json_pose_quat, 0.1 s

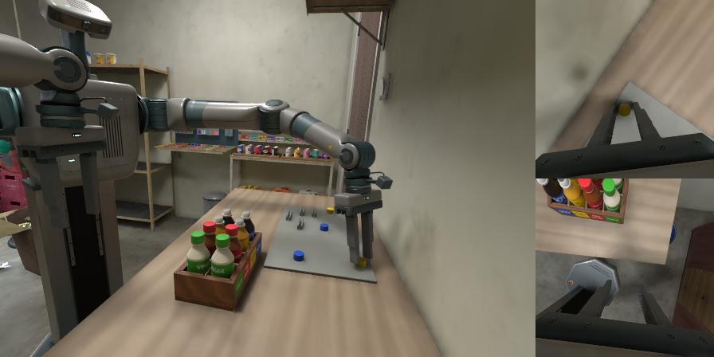R 410 -155 979, 0 0 -100, 40 -92 0, 60. L 828 316 836, 19 -7 -98, -37 -93 0, 40. Base. Camera 978 -325 1180, -56 79 -24, 81 59 4
{"right": {"position": [0.410, -0.155, 0.979], "rotation": [0.000, 0.979, 0.204, 0.001], "gripper": 0.060}, "left": {"position": [0.828, 0.316, 0.836], "rotation": [0.018, 0.977, -0.186, 0.102], "gripper": 0.040}, "base": [0.000, 0.000, 0.000]}

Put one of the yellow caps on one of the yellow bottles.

{"left": {"position": [0.829, 0.316, 0.826], "rotation": [0.017, 0.977, -0.186, 0.102]}}
